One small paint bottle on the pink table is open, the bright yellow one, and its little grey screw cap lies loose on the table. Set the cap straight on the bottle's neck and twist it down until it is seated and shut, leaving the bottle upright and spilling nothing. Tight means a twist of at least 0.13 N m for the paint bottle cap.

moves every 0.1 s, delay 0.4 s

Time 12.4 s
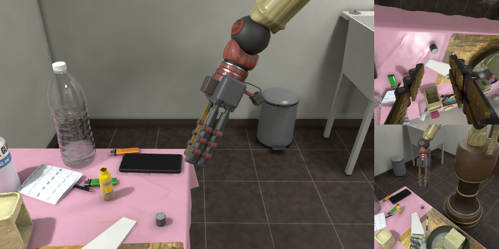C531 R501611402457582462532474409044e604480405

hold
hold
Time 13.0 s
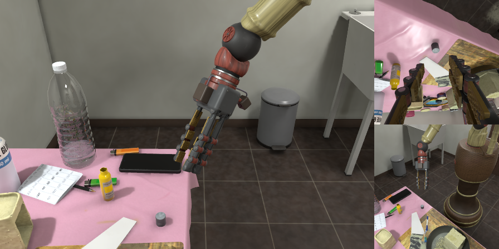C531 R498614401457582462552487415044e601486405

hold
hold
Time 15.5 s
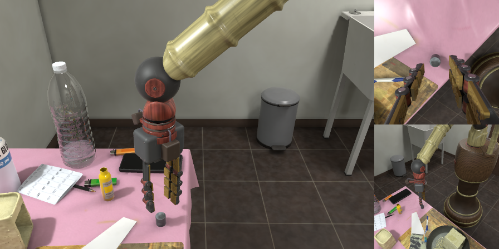C531 R483631389497600496578505563044e572504389

R501500501
R503505502
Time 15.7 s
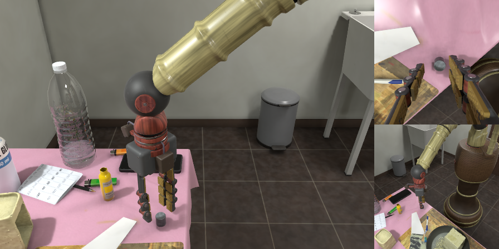C531 R481637387501600500571499570044e569508387

R506510503
R507513502
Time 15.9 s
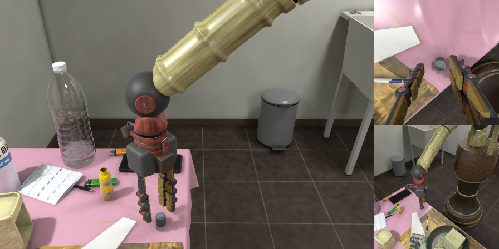C531 R481636387500600500571500571044e569508387

R504514501
R502509500
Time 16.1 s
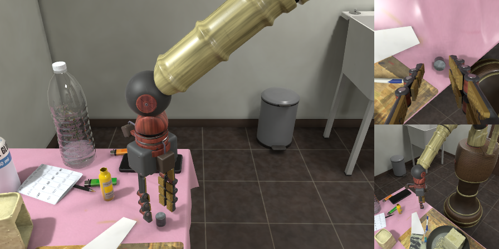C531 R481636387500600500571500571044e569508387

hold
hold
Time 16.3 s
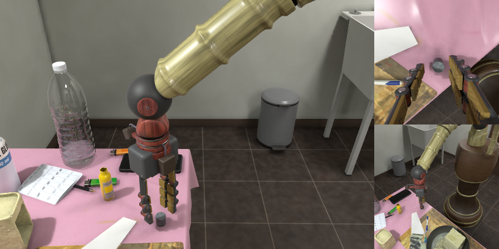C531 R482639388500600500571500570044e569509388

R502497500500500500460
R502498500500500500460
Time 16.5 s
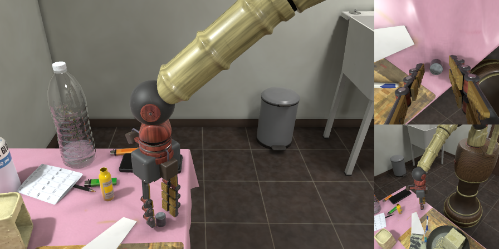C531 R482641388500600500571500570044e569511388

R501498500500500500460
hold
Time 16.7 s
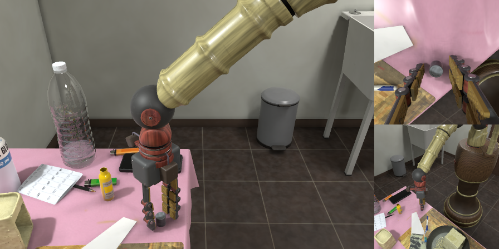C531 R482643388500600500571500570044e568512388

R501498500500500500461
hold
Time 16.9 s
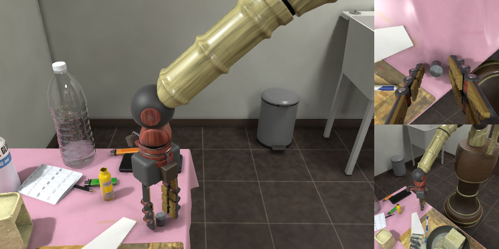C531 R483643388500600500571500570044e568512388

hold
hold
